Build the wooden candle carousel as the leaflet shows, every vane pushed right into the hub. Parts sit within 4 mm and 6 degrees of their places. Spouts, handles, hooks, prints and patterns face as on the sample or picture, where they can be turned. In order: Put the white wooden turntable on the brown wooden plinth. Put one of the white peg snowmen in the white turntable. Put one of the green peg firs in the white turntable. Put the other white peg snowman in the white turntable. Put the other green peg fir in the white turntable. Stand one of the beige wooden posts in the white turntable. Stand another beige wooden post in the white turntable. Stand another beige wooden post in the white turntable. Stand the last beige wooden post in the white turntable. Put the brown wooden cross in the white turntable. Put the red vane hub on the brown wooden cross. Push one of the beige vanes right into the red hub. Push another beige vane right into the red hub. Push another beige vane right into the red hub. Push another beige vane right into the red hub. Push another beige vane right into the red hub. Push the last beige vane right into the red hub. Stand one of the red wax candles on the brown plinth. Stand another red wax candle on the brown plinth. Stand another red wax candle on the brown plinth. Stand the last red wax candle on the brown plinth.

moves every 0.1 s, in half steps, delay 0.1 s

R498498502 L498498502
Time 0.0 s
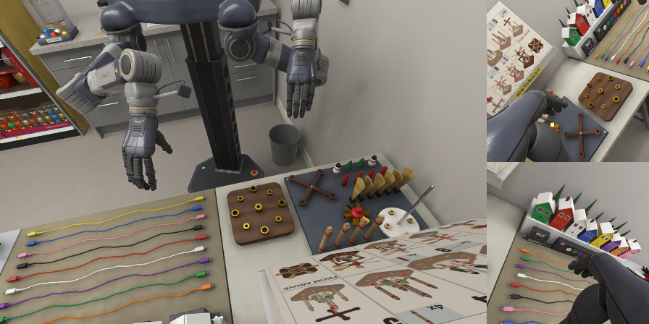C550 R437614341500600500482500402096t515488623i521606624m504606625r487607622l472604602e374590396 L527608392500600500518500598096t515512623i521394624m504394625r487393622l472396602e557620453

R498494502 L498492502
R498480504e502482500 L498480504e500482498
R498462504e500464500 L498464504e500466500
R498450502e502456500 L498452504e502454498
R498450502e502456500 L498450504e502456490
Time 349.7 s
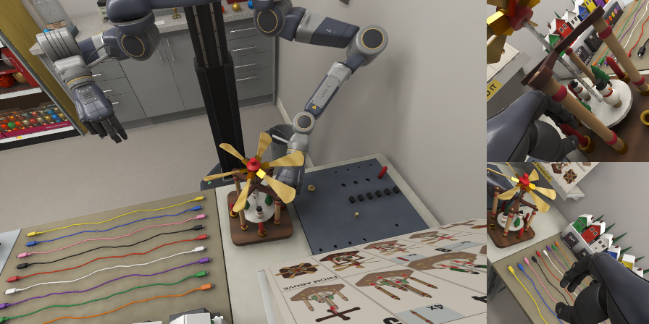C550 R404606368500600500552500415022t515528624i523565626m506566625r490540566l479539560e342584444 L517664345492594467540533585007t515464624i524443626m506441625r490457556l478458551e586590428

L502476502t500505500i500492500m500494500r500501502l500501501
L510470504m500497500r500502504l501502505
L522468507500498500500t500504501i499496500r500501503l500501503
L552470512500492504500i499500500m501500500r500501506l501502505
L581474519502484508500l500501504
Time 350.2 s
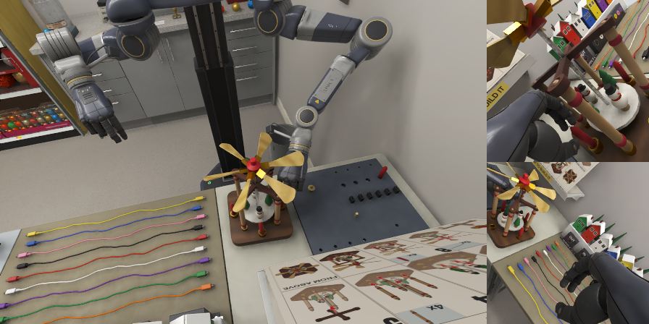C550 R404606368500600500552500415022t515528624i523565626m506566625r490540566l479539560e342584444 L519659345493594467540533586020t515470624i524434626m506435625r490459560l479460554e588583429

L599484529502478510500r500501505
L603492537502474510500r500500502
L605496539502474510500r500500502l500500502
L605496535502474510500
L607498533504472510500
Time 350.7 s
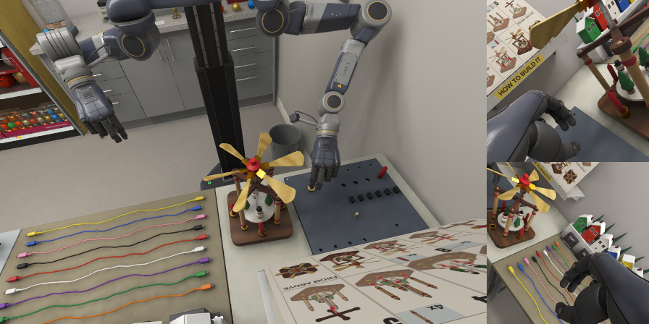C550 R404606368500600500552500415022t515528624i523565626m506566625r490540566l479539560e342584444 L548654354491594467516534593021t515471625i523435626m507436625r490459565l478461559e593579456

L605500535504472512500
L607500535502472512500l501500500
L607500535502472510500
L605500535502472510500
L605502535502472510500
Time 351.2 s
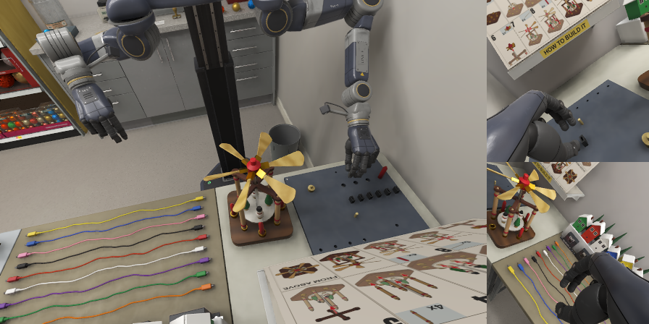C550 R404606368500600500552500415022t515528624i523565626m506566625r490540566l479539560e342584444 L577655363490594468488531594021t515471625i523435626m507436625r490459566l479461560e591574470

L605500533502474510500
L603500533502476510500
L587508529502478508500
L565520522502482506500
L534526513502488504500
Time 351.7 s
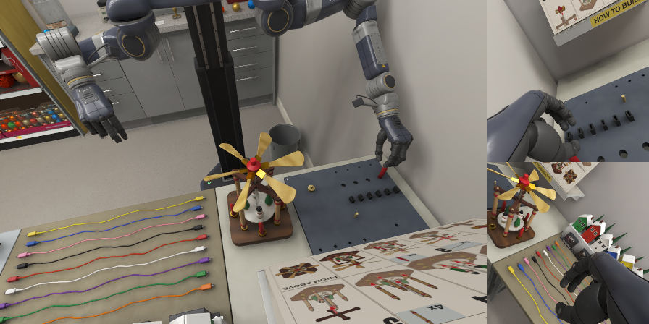C550 R404606368500600500552500415022t515528624i523565626m506566625r490540566l479539560e342584444 L602656370489594467466527590021t515471625i523435626m507436625r490459566l479461560e591571473

L512528506
L500518502
L498506500500500500500
L498498502
L498498502
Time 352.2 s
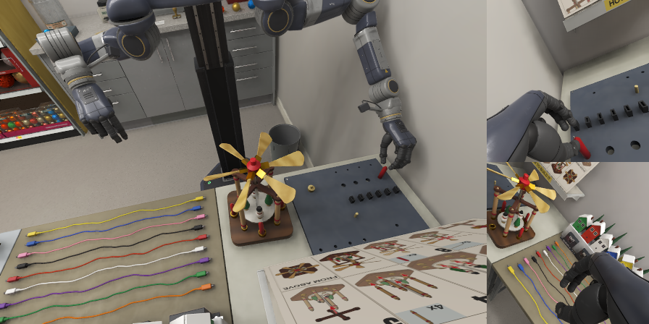C550 R404606368500600500552500415022t515528624i523565626m506566625r490540566l479539560e342584444 L607661371488594467460526588021t515471625i523435626m507436625r490459566l479461560e591574473

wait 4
L498498502
hold
hold
L498506502
L498514502
L498522504
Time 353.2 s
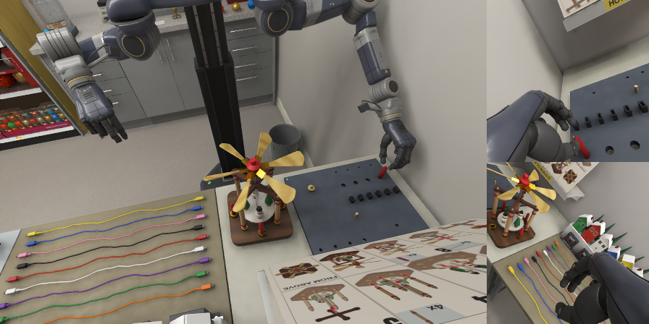C550 R404606368500600500552500415022t515528624i523565626m506566625r490540566l479539560e342584444 L606662372488594467460526588021t515471625i523435626m507436625r490459566l479461560e591575473

L498528504
L498526502
L498518502
L498508502
hold
